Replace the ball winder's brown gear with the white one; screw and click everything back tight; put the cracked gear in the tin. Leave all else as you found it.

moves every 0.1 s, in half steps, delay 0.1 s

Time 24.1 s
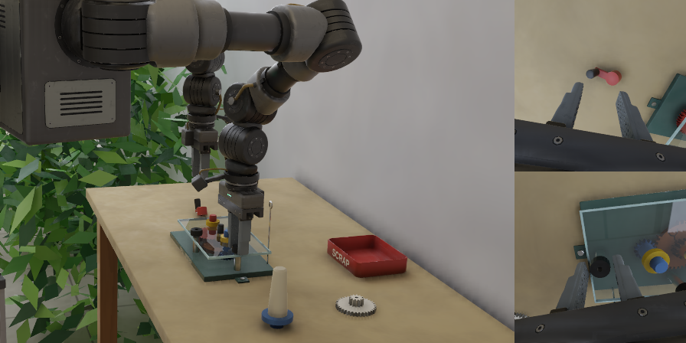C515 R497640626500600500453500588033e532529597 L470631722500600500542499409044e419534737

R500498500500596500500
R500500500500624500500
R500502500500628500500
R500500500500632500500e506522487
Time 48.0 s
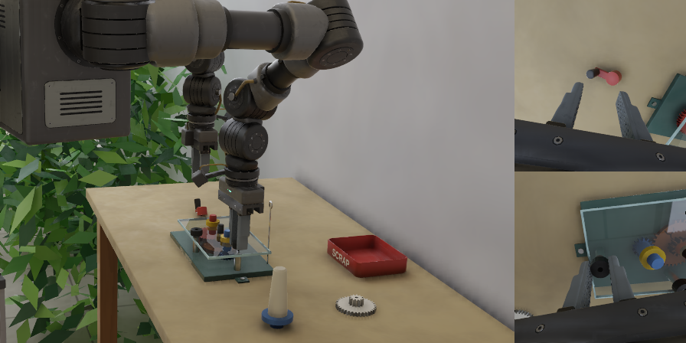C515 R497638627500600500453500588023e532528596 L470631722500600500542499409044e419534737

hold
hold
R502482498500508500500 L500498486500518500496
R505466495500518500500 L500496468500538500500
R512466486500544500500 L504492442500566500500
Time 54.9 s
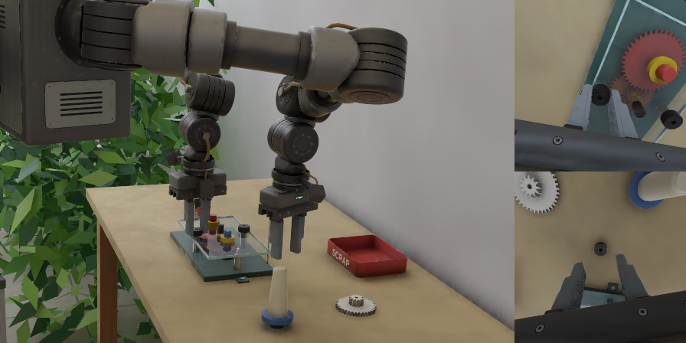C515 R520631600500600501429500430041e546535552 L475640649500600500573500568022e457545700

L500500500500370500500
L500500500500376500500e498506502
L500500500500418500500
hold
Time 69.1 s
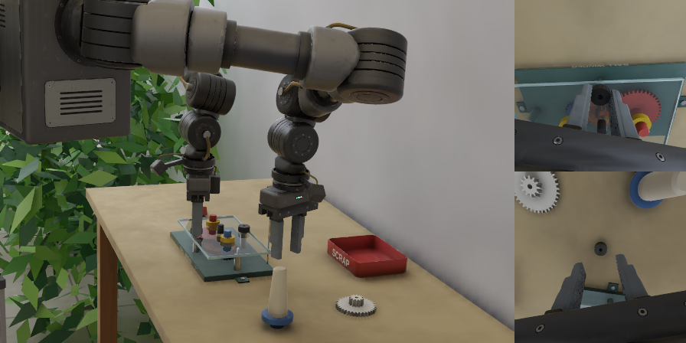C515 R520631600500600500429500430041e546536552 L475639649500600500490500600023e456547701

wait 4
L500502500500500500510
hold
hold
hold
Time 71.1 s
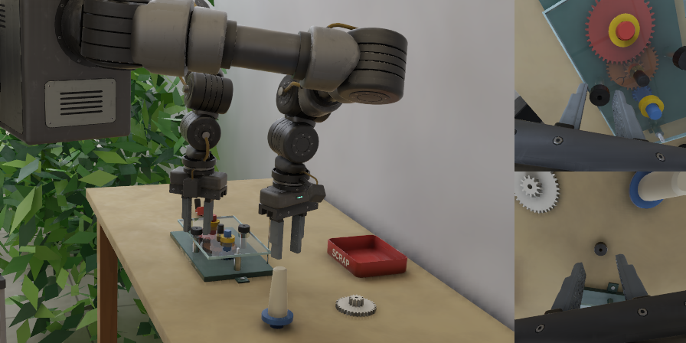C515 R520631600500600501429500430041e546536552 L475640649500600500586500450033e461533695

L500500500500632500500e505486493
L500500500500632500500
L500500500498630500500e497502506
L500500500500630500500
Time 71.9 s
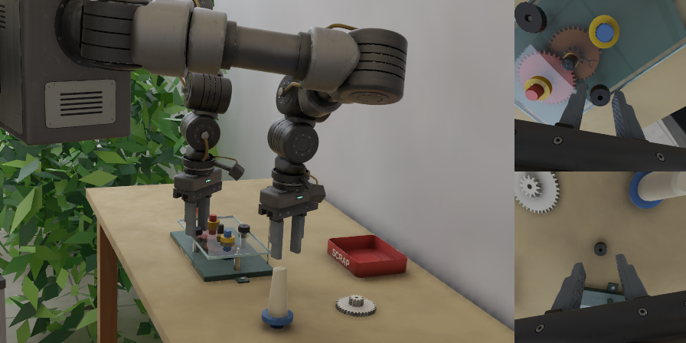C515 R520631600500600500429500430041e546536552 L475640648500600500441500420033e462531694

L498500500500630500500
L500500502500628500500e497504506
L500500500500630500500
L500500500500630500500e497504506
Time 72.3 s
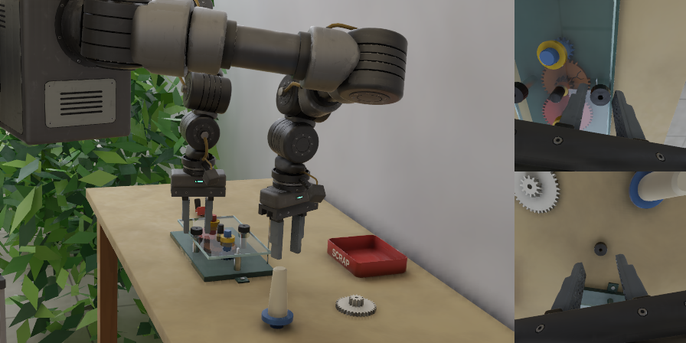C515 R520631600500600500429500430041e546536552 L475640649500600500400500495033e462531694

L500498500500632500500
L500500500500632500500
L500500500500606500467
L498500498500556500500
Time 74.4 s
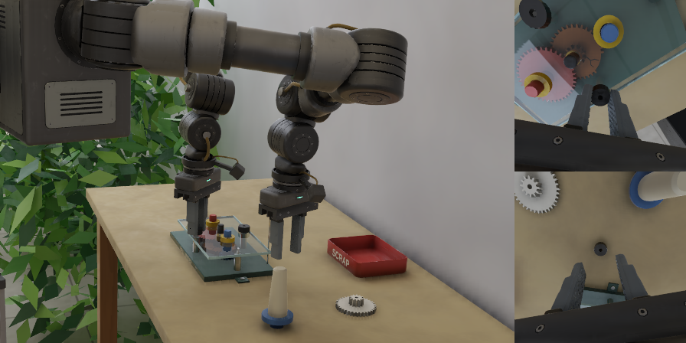C515 R520631600500600501429500430041e546536552 L475640649500600500465500406022e458543700

L500498500500368500500e500496502
L500498500500370500500e500500500
L500498500500368500500e502494498
L500498500500368500500
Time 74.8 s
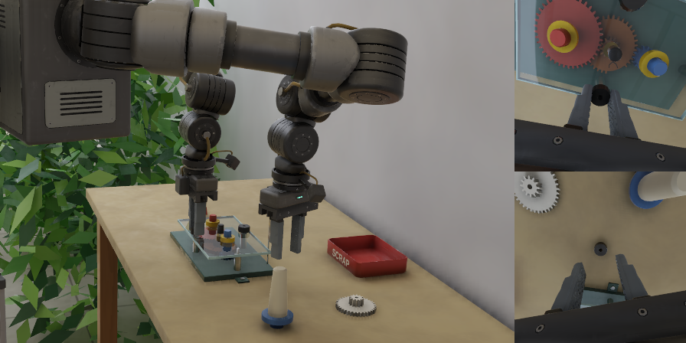C515 R520631600500600501429500430041e546536552 L475640649500600500560500420022e457544700

L500498500500368500500e503496496
L500498500500370500500e500498500
L500498500500370500500
L500498500500370500500e503498496
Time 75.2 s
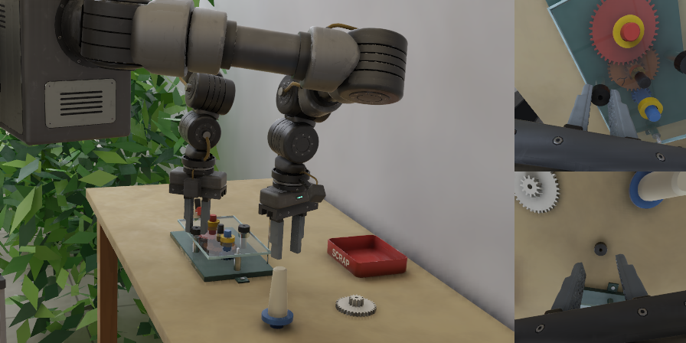C515 R520631600500600500429500430041e546536552 L475640649500600500599500486022e457544700

L500498500500370500500
L500498500500370500500e505488497
L500498500500370500500e502494498
L500498500500370500500
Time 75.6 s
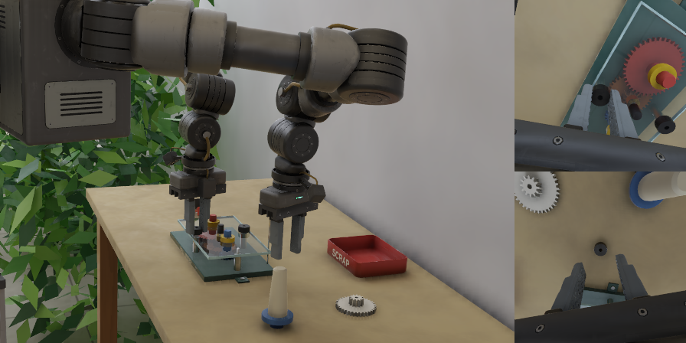C515 R520631600500600500429500430041e546536552 L475640649500600500573500569022e457545700

L500498500500370500500
L500498500500394500500e494518503
L500498500500442500500
hold
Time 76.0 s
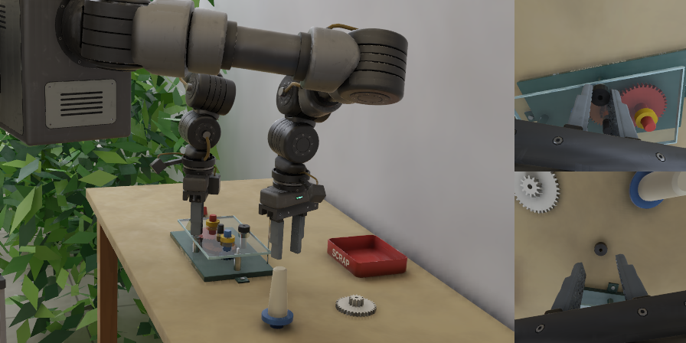C515 R520631600500600500429500430041e546536552 L475639649500600500493500600022e456547701

hold
hold
hold
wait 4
L500498500500500500511
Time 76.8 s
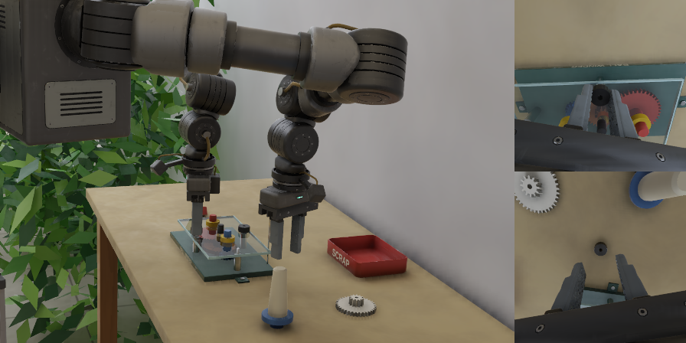C515 R520631600500600500429500430041e546536552 L475639649500600500490500599022e456547701

hold
hold
hold
L500500500500526500500
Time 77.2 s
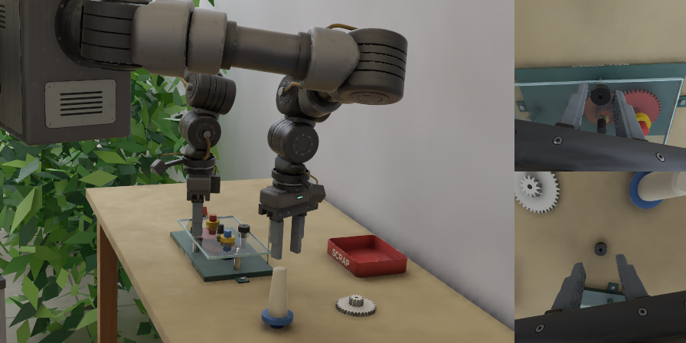C515 R520631600500600501429500430041e546536552 L475639649500600500490500599033e456547701

L500500500500574500500
L500498500500612500500e509476493
L498498500500626500500
L498500500500630500500
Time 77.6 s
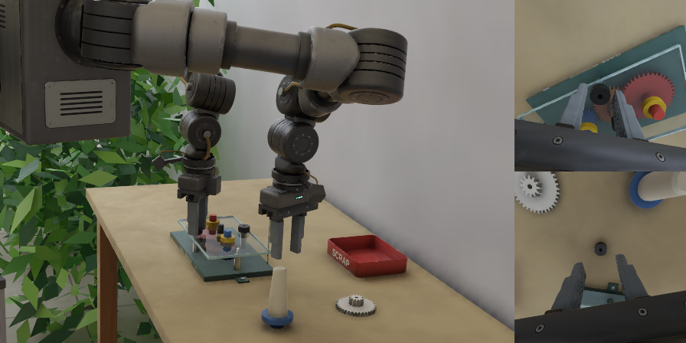C515 R520631600500600500429500430041e546536552 L475639649500600500541500591033e457545700

L498500498500630500500e512472490
L500500500500630500500
L500498502500630500500
L500500500500630500500e512468488
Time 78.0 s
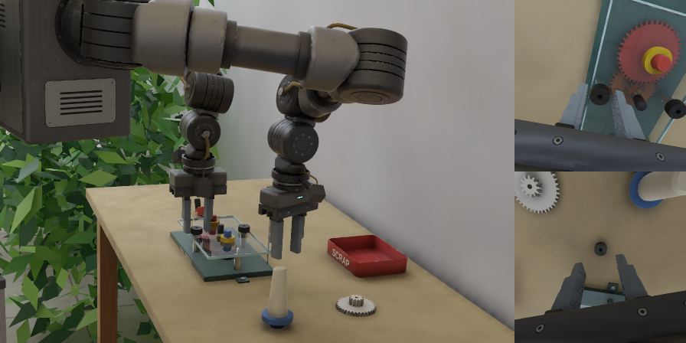C515 R520631600500600500429500430041e546536552 L475639649500600500599500516033e459538698

L500500500500630500500
L500500500500628500500
L500498500500630500500
L500498500500630500500
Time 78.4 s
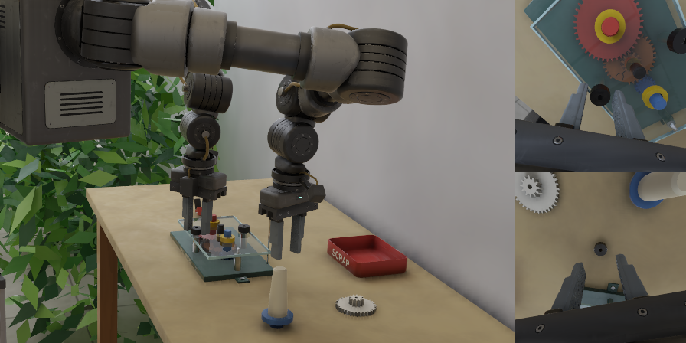C515 R520631600500600501429500430041e546536552 L475639649500600500582500443033e461534696

L500500500500630500500e503492496
L500500500500628500500
L500500500500628500500e500500500
L500500500500602500467
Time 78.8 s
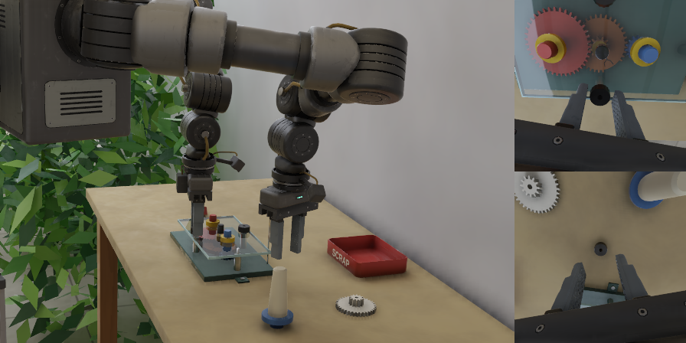C515 R520631600500600501429500430041e546536552 L475639649500600500496500400033e462531694

L498500500500556500500
hold
hold
L500500500500472500500
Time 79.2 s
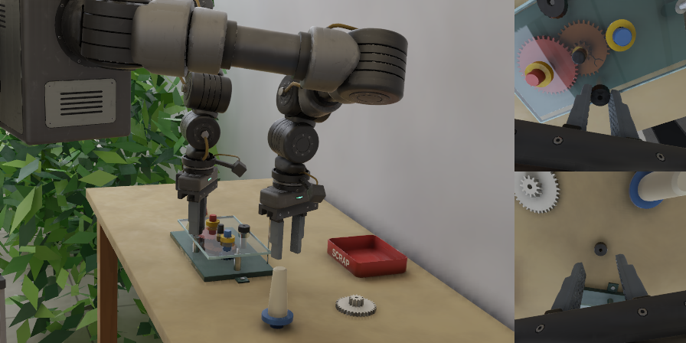C515 R520631600500600500429500430041e546536552 L475639648500600500472500404023e462531694

L500498500500426500500
L500498500500390500500
L500498500500374500500
L500498500500372498500
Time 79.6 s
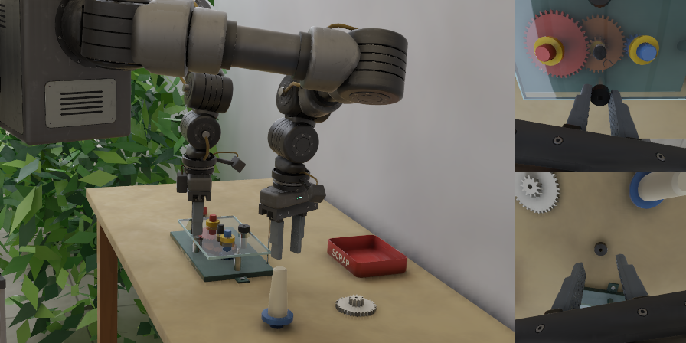C515 R520631600500600500429500430041e546536552 L475639649500600500534500406023e460535697

L500498500500370498500
L500498500500370500500e490524511
L500498500500370500500
L500498498500370500500
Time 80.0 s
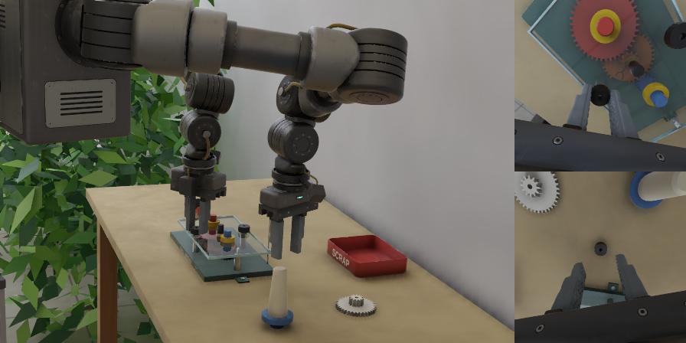C515 R520631600500600500429500430041e546536552 L475639649500600500590500457023e459540699

L500498498500372500500
L500498498500370498500e497502504
L500498498500370498500e502494498
L500498498500370500500e500498502
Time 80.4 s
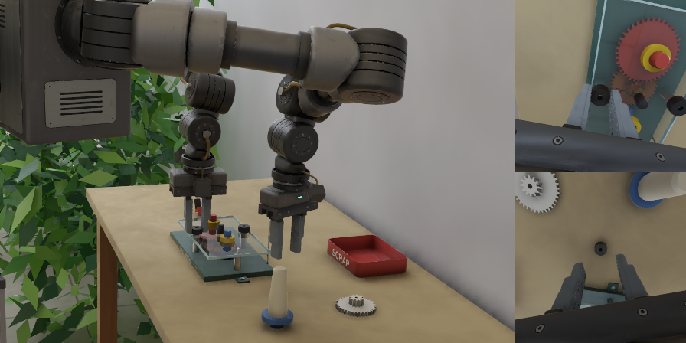C515 R520631600500600500429500430041e546536552 L475639649500600500586500551023e457543700

L500498500500370500500e502494498
L500498500500372500500
L500498500500370500500
L500498500500396500500e493516507
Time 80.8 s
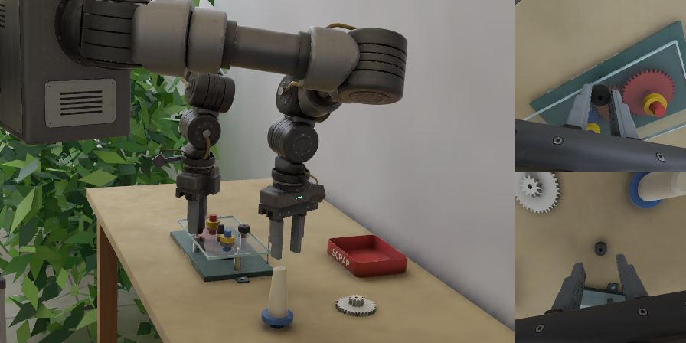C515 R520631600500600501429500430041e546536552 L475639649500600500526500597023e457543700

L502494500500444500500
L500492500
hold
hold
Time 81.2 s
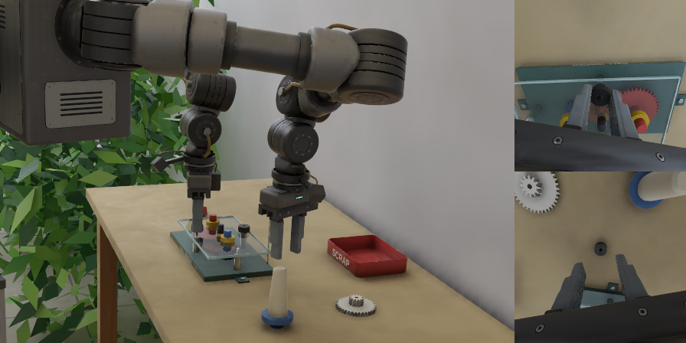C515 R520631600500600501429500430041e546536552 L475638649500600500490500599023e457545701

L500500500
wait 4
L498500500
hold
hold
hold
L497484504500506500500e504474503
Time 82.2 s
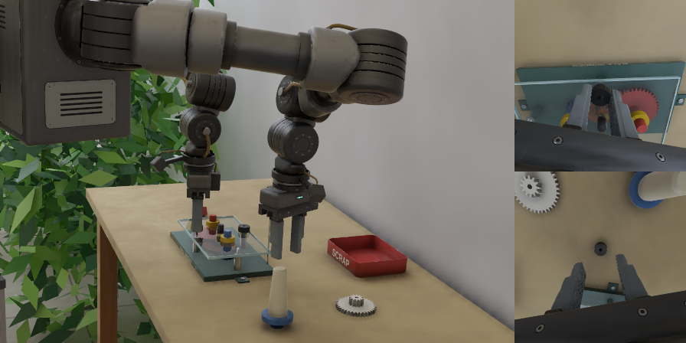C515 R520631600500600500429500430041e546536552 L475638649500600500490500600023e457545700

R500496502 L494468511500516500500e505446509
R497480506500504500500 L486464528500540500500e495444523
R494464517500514500500 L475474547500566500500e480454540
R483448546500534500500e496448556 L469492562500590500500
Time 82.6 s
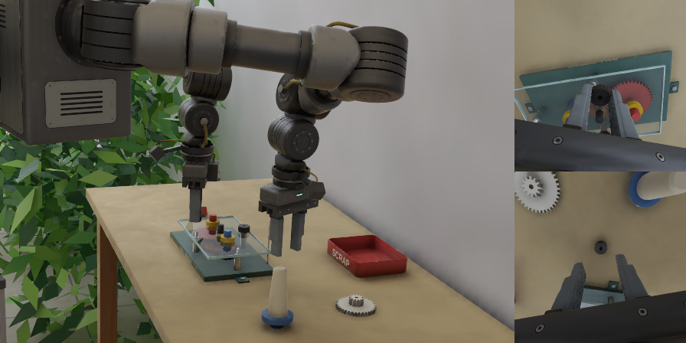C515 R520628601500600501426500433041e546533553 L473632653500600500516500599023e456536705

R471444575500554500500e490442583 L466506572500602500500e455492562
R464446600500570500500e481444606 L461516577500608500500
R458452613500584502500e470450617 L461520577500610500500
R457458619500590502500e461458618 L463520576500610500500
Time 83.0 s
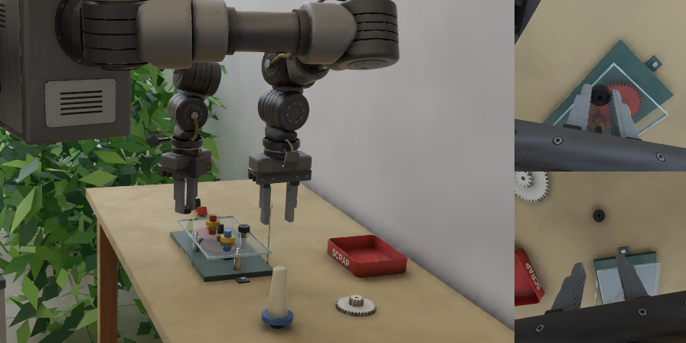C515 R513617619500600501404500471041e543523572 L465634668501600500576499565023e446534717

R457460621500592500500e451460618 L463518574500612500500
R457462619500592500500e442466615 L463518574500610500500
R455466623500592500500e441476605 L461518575500612500500
R458484613500586500500 L461518575500612500500e437498548
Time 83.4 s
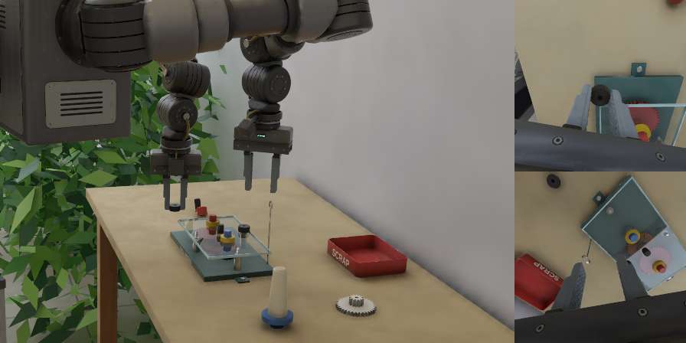C515 R505610643500600500406500533041e532516595 L458638683500600500600500495023e435533727

R464506600500576500500 L463522574500612500500e427518548
R476538567502552500500 L466530570500606500500e425528544
R487564535502526500500 L469540564502596500500e437530534
R497574510 L478546545502570498500e453538520
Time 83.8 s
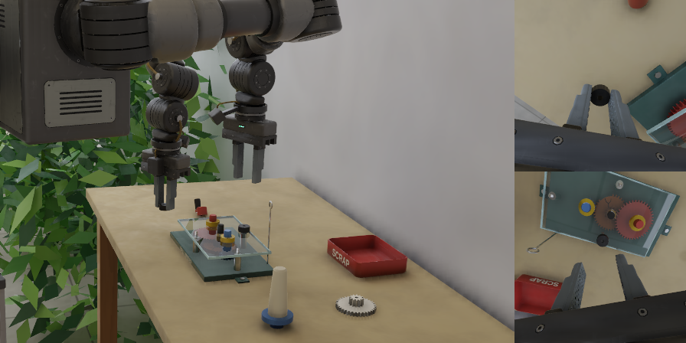C515 R499616658500600500425500566041e524523608 L451644697500600500571500430023e421537735

R502566500502502500500 L488548525500542498500e466544509
R503552496 L495542509500520500500e482542501
R500536498e500538498 L498530502e494528497
R498520500e500528498 L500516500
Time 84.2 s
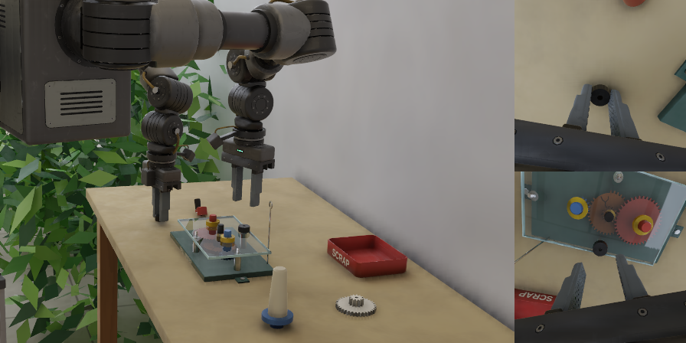C515 R499627658500600500425500567041e523531608 L449652701500600500556500417023e417544736

R500508500 L502506500500500500517
hold
hold
hold
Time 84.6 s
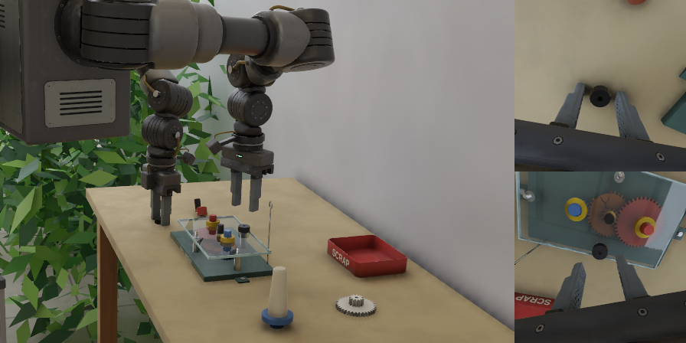C515 R499628658500600500425500567041e523533608 L449653701500600500556500417040e417545736

hold
L498498498
hold
hold
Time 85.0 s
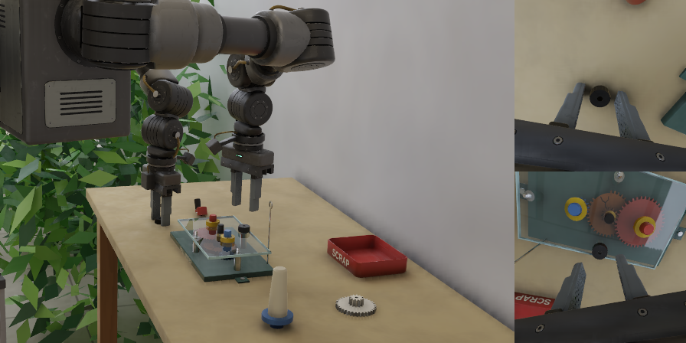C515 R499628658500600500425500567041e523533608 L449653700500600500556500417040e417545736

hold
R500514500 L500486500
R500530498498500500500 L500468500
R500548498 L500446502500506500500
R500552498 L497432504500512500500
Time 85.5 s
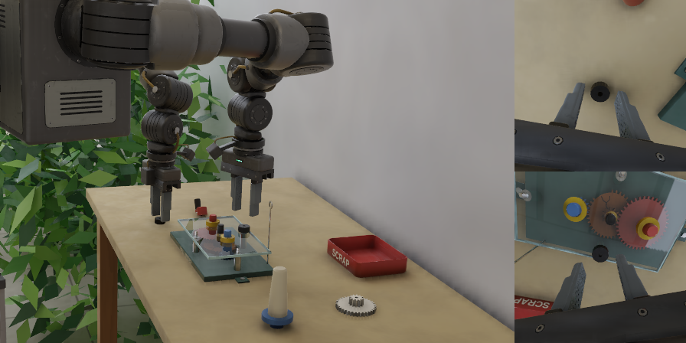C515 R500633658500600500425500566041e522537609 L449648701500600500555500417040e417541737

R500546498 L495424507500518500500
R500534498500500500460 L493428507500520500500
R500518500 L495442505500518500500e493448507
L495460503500514500500e493464505
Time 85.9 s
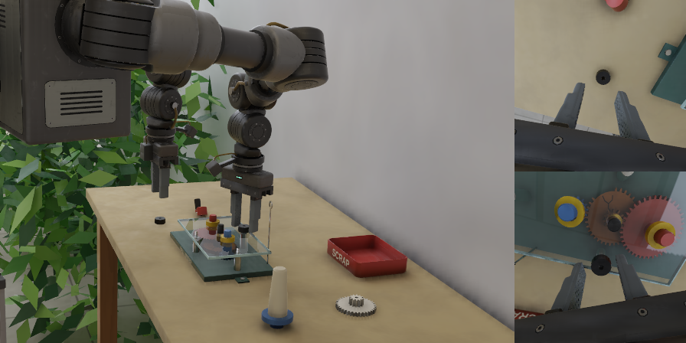C515 R500640658500600499425500567034e521541609 L448635702501600500546500411040e414533739

L498478502
hold
hold
L502500500
hold
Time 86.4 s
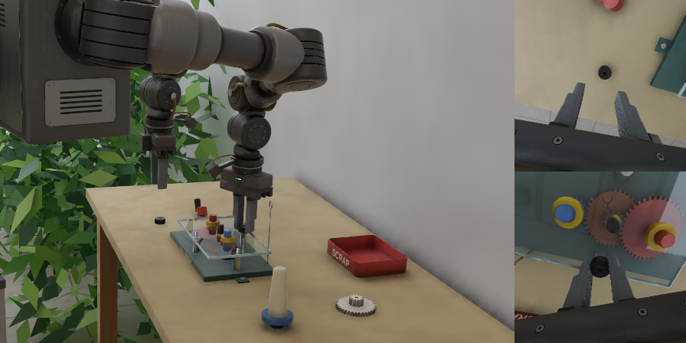C515 R499640658500600500425500567022e520542609 L448631702501600500542500409040e413528740

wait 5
L502500498
hold
hold
hold
R500500500500450498500
R500500500500400498500e494468511
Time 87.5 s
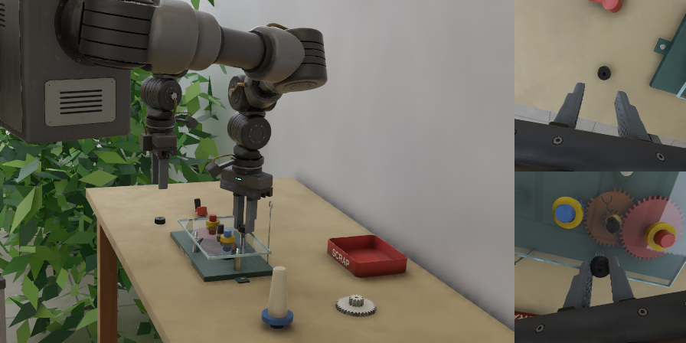C515 R499640658500600500424500565022e520541609 L448631702501600500542500409040e414528740

R500500500500372500500
R500500500500370500500e490460517
R500500500500370500500
R500500500500370500500e490476513
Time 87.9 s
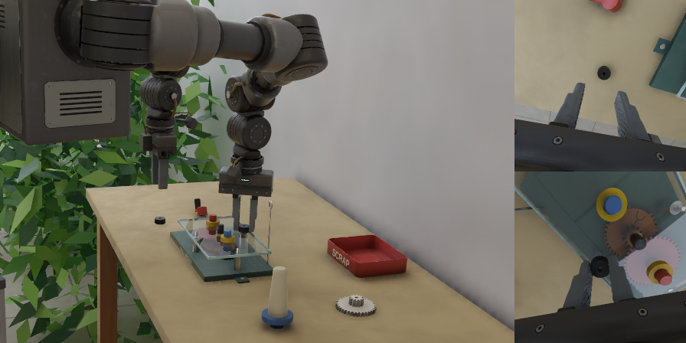C515 R499640658500600500400500497022e519536612 L448631702501600500542500409040e414528740

R500500500500370500500e495490505
R500500500500370500500e495492505
R500500500500370500500e497498504
R500500500500368500500e500500500
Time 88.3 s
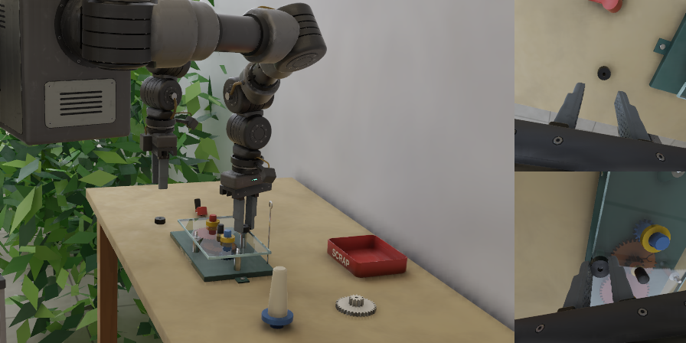C515 R499640658500600500439500421022e518532613 L449631702501600500542500409040e414528740

R500500500500370500500e503504496
R500500500500368500500e497496504
R500500500500368500500e497498504 L500498500
R500500500500368500500e500502498
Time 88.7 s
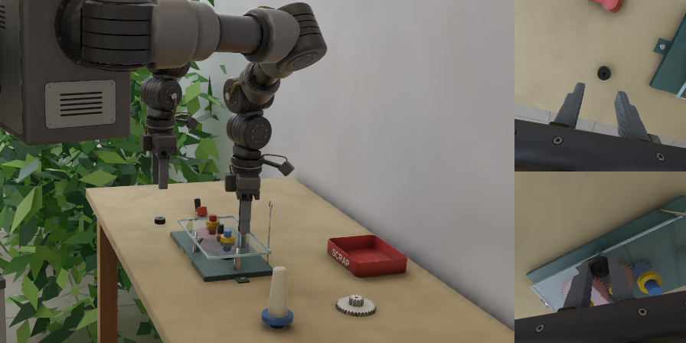C515 R499640658500600500534500406022e518532614 L449631702501600500542500409040e413528740

R500500500500368500500e500500498
R500500500500370500500e497498504
R500500500500368498500e500502498
R500500500500370498500e500502498
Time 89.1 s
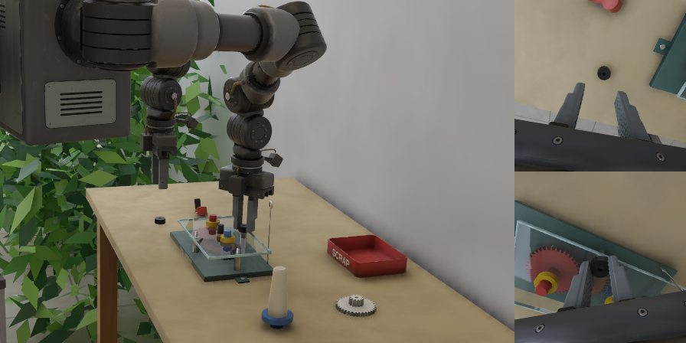C515 R499640658499600500590500457022e518532614 L448631702500600500542500409040e413528740

R500500500500368500500e498498502
R500500500500370500500e497498504
R500500500500368500500e500500498
R500500500500370500500e503504496
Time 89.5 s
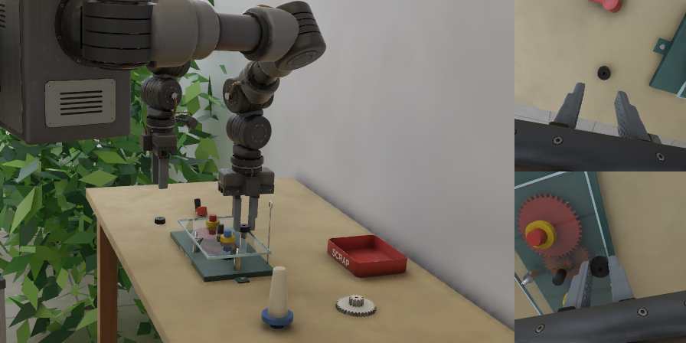C515 R499640658500600500590500543022e518532614 L448631702501600500542500409040e413528740

R500500500500370500500e500500498
R500500500500370500500e500500498
R500500500500370500500
R500500500500378500500
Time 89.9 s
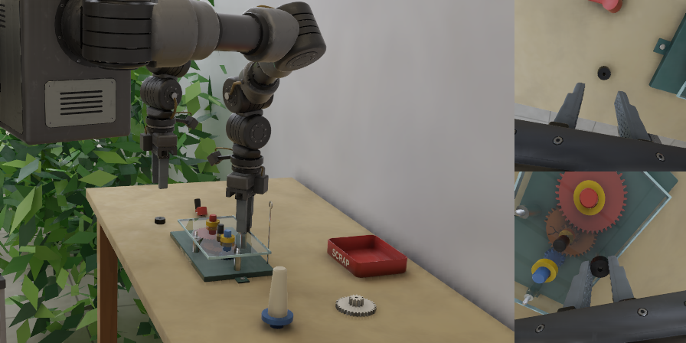C515 R499640658500600500523500597022e518532614 L449631702501600500542500409040e413528740

R502500500500416500500
hold
R502500500500492500500
hold
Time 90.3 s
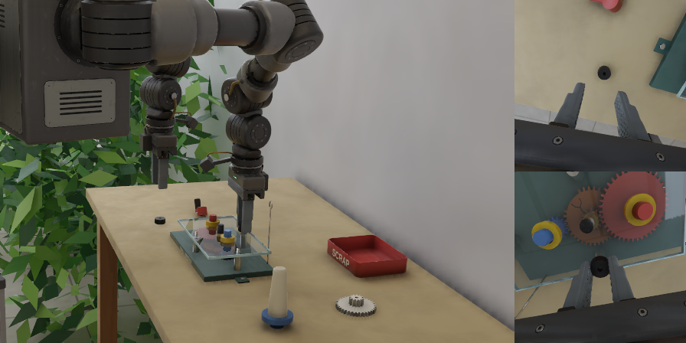C515 R499640658500600500466500594022e516529615 L448631702501600500542500409040e413528740

hold
R500500500500500500511
hold
hold
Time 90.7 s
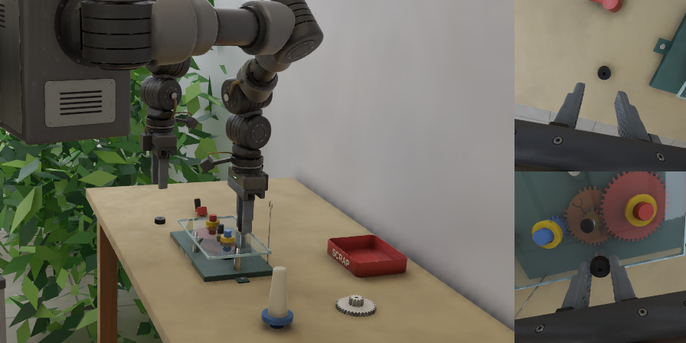C515 R500640658500600500465500594033e516528615 L448631702501600500542500409040e413528740

hold
R500500498500528500500
R500500498500574500500
R500500500500612500500
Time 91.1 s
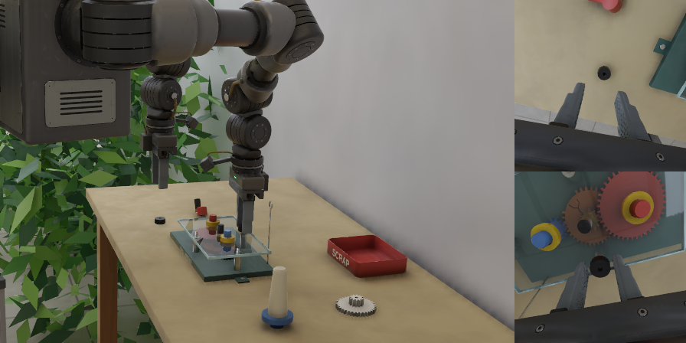C515 R499640658500600500486500599033e517530614 L448631702501600500542500409040e413528740

R500500500500628500500
R500500500500632500500
R500500498500630500500
R500500498500630500500
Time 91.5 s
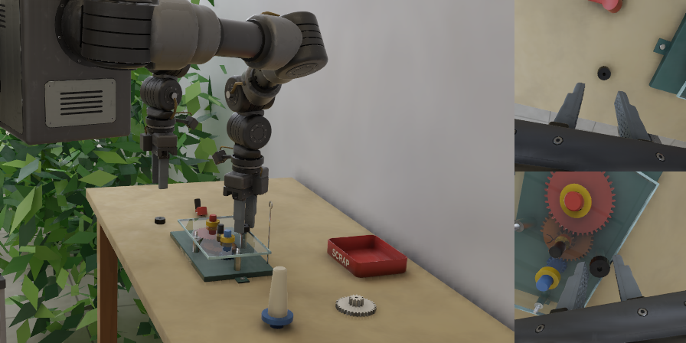C515 R500640658500600500567500574033e520537611 L449631702501600500542500409040e413528740

R500500500500630498500
R500500500500630498500
R500500500500630500500
R500500500500632500500
